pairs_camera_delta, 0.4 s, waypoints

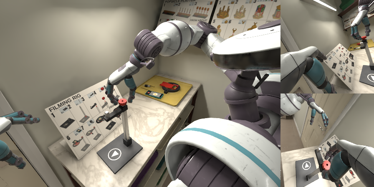R -77 26 601, 4 84 54, -100 4 0, 41, tips 22 27 153, 34 89 154, 9 88 155. L -378 157 456, 15 49 86, 11 85 -51, 119, tips 21 14 152, 30 -130 154, 6 -130 154. Base. Camera 1524, -3 -85 -53

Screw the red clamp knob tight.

R: position x=-2 y=-1 z=+1 rotation rx=-2.2 ry=-32.5 rz=-20.0 grip=+1 thumb thumb_x=+0 thumb_y=+0 thumb_z=+0 index index_x=+0 index_y=+0 index_z=+0 middle middle_x=+0 middle_y=+0 middle_z=+0 | L: position x=-1 y=+0 z=+0 rotation rx=-0.1 ry=+0.0 rz=+0.0 thumb thumb_x=+0 thumb_y=+0 thumb_z=+0 index index_x=+0 index_y=+0 index_z=+0 middle middle_x=+0 middle_y=+0 middle_z=+0
